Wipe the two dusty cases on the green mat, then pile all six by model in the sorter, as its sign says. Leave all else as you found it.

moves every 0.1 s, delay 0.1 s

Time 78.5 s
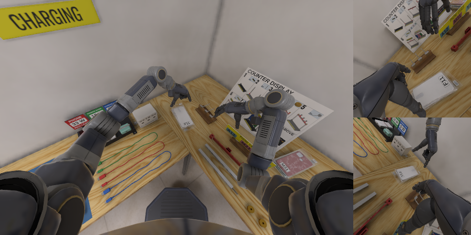C553 R564628339499600500422500563096t515488623i521605624m504607625r487607622l472605602e572627272 L507630373500600500407500463072t515512623i516394624m506457574r490460566l479461560e432595309 E500553

L500531503
L499528502
L499520501
L500510500
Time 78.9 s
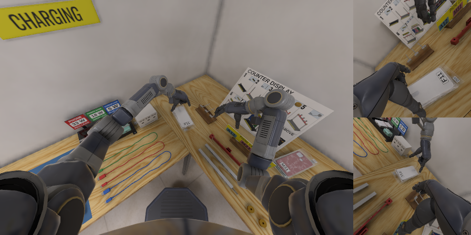C553 R564628339499600500422500563096t515488623i521605624m504607625r487607622l472605602e572627272 L507642375500600500407500463072t515512623i516394624m506457574r490460566l479461560e435599307 E500553

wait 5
L499499499
hold
hold
hold
hold
L502505498
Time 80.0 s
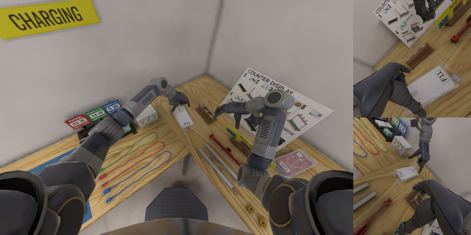C553 R564628339499600500422500563096t515488623i521605624m504607625r487607622l472605602e572627272 L507644375500600500407500463072t515512623i516394624m506457574r490460566l479461560e435600306 E500553

L504513497
L506523496
L507529495
L505526496
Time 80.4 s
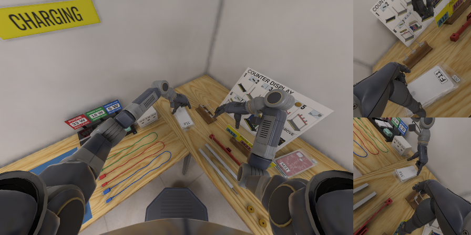C553 R564628339499600500422500563096t515488623i521605624m504607625r487607622l472605602e572627272 L509649374500600500407500463072t515512623i516394624m506457574r490460566l479461560e437602305 E500553

L502521498e505502499
L500515499500500500500e504500501
L499510499
hold
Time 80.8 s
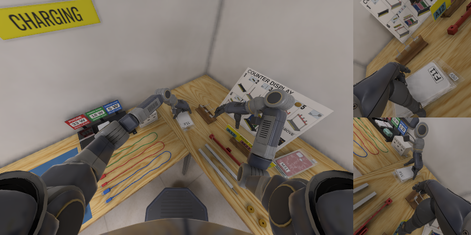C553 R564628339499600500422500563096t515488623i521605624m504607625r487607622l472605602e572627272 L510659374500600500407500463072t515512623i516394624m506457574r490460566l479461560e439604304 E500553

hold
Lt500492502i499509502
Lt500491502i499510502
Li500508501
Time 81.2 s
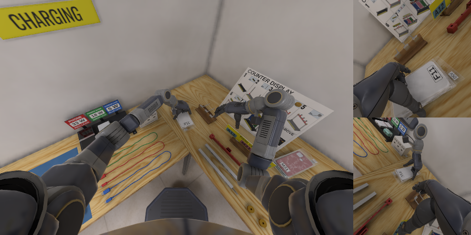C553 R564627339499600500422500563096t515488623i521605624m504607625r487607622l472605602e572627272 L510660374500600500407500463069t515511623i515397624m506457574r490460566l479461560e440604304 E500553

hold
Lt500499501i500503501l500500499
Lt500494503i500508502m500500497r500500497l501500498
Li500509502l501500497
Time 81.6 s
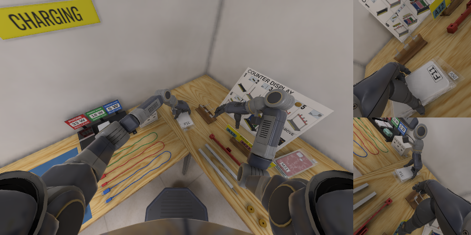C553 R564627339499600500422500563096t515488623i521605624m504607625r487607622l472605602e572627272 L510660374500600500407500463061t515506624i515403625m506457574r490460566l479461560e440604304 E500553

Lt500493501m500500497r500500497
Lm500500497r500500497l501500497
L499496499m500500497r500500497
L499490499t500493502m500500497r500500497l501499498
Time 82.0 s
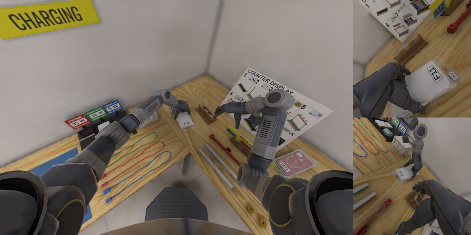C553 R564627339499600500422500563096t515488623i521605624m504607625r487607622l472605602e572627272 L510660374500600500407500463059t515505625i515404626m506457570r490460562l479461556e440604304 E500553

L500481499m500500497r500500497l500500498
L500475499
L500475499m500500497r500499498l500500498
L499479498
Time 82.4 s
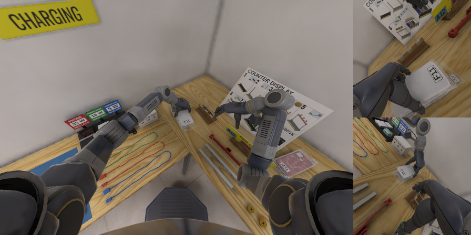C553 R564627339499600500422500563096t515488623i521605624m504607625r487607622l472605602e572627272 L510654374500600500407500463060t515506625i515405626m506457566r491460559l479461554e438603305 E500553

L499487499
Lm500499498r499499499l500499499
hold
hold
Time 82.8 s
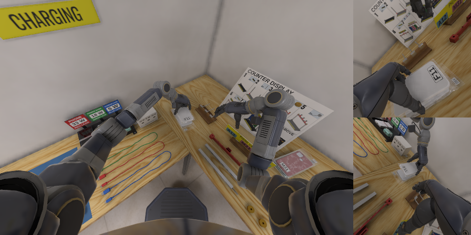C553 R564627339499600500422500563096t515488623i521605624m504607625r487607622l472605602e572627272 L510648374500600500407500463060t515506625i515405626m506457564r491459558l479461552e437601306 E500553

Lm500499500r500499499l500499499
Rm500493500r500498500
Ri497500500m500470495r500479501l501492504
Ri495500500m501447475r501448487l503463506
Ri495500500m502450459r503439457l507439486
Rm502472458r503462447l506448460
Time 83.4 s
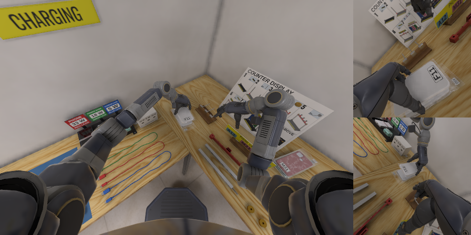C553 R564627339499600500422500563086t515487623i518606624m504572617r487579621l473590608e572627272 L510648374500600500407500463061t515505625i515405626m506455563r490458556l478459551e437601306 E500553

Rr501489462l504477454
Rr500500485l501497476
Rm500500497l500500493
Rl500500498 L499498498
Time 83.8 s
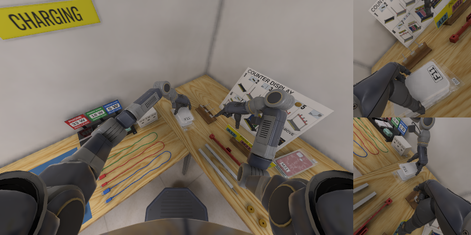C553 R564627339499600500422500563071t515488623i515604624m506544576r490540567l479539563e572627272 L510648374500600500407500463061t515505625i515404626m506455563r490458556l478459551e437601306 E500553

Rm500500499 L498491497
R498499500500501500500l501500498 L495483495
R494501502500505500500l500500498 L486474488
R488503505500511500500 L476469478500501500500e472500493
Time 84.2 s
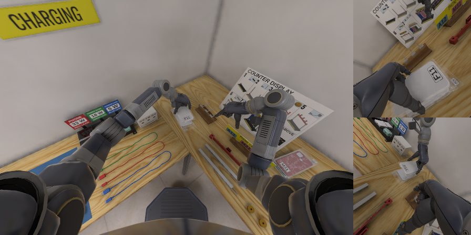C553 R564627339499600500422500563071t515488623i515604624m506544574r490540566l479539561e572627272 L509645373500600500407500463061t515505625i515404626m506455563r490458556l478459551e436601306 E500553

R480506509500520500500 L467469471500502500500e465502488
R473508514500528499500 L462471467
R468510517500533499500 L461472466499502500500
R466511518501535500500 L461472465499503500500
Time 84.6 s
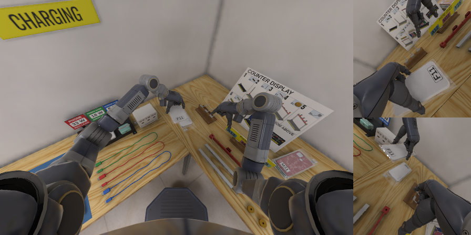C553 R556630344499600499443500582071t515488623i515604624m506544574r490540566l478539560e566630269 L497632362500600501407501464061t515505625i515404626m506455563r490458556l478459551e422603300 E500553

R466511519501536500500 L461472465499503501500
R466511519501536500500 L462472465499503501500
R466511519501536499500 L462472466499503500500e475498481
R466511519500536499500 L462472466499503500500e475496481
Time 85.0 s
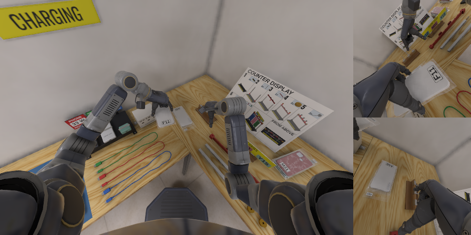C553 R542635353499600500493500600071t515488623i515604624m506544574r490540566l478539560e559631267 L480619347500600501405500468061t515505625i515404626m506455563r490458556l478459551e410605291 E500553

R466511519500536500500 L461471466499503500500
R467511519501536500500 L462472466499503500500
R467511519501536500500 L464473467e480493482
R468510519501536500500 L468475470499502501500e473484480
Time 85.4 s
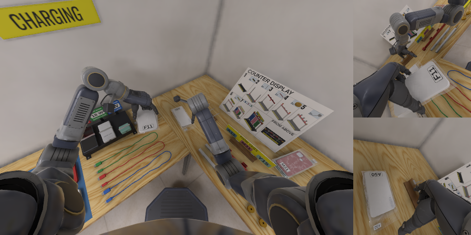C553 R527641361500600499545500589071t515488623i515604624m506544574r490540566l478539560e551627279 L464608333501600501404501472061t515505625i515404626m506455563r490458556l478459551e400604282 E500553

R469510518501534500500 L476481477e473479482
R472509516500531501500 L484488485e479482486
R480507511500524501500 L493494492e489489493
R488505507500516500500 L499497497
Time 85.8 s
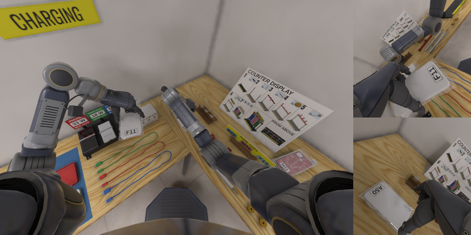C553 R515645369501600500579499561071t515488623i515604624m506544574r490540566l478539560e536615293 L453600324500600500404500473061t515505625i515404626m506455563r490458556l478459551e390597274 E500553

R495503503500508500500
hold
hold
hold
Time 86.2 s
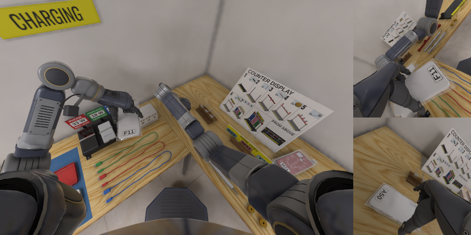C553 R509647372501600500590500543071t515488623i515604624m506544574r490540566l478539560e530609296 L452599322500600500404500473061t515505625i515404626m506455563r490458556l478459551e389596273 E500553

hold
hold
R502500499 L502499499
R503500499 L503499499
hold
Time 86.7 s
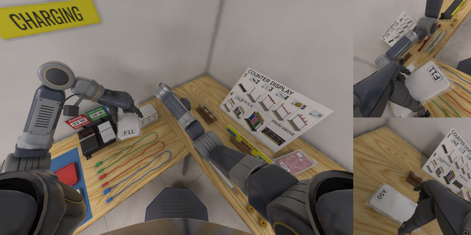C553 R509647372500600500590500544071t515488623i515604624m506544574r490540566l478539560e530609296 L452599323500600500404500473061t515505625i515404626m506455563r490458556l478459551e389596273 E500553

hold
hold
R501505501
R502513504
